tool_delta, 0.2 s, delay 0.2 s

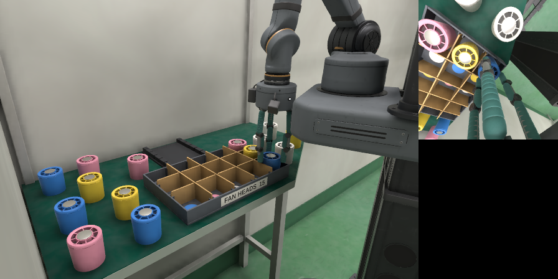R 168 322 712, -1 100 0, 88 1 47, 55. Base. Camera 389, 0 36 93, 100 1 0

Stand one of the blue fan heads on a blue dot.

R500500500500500500515
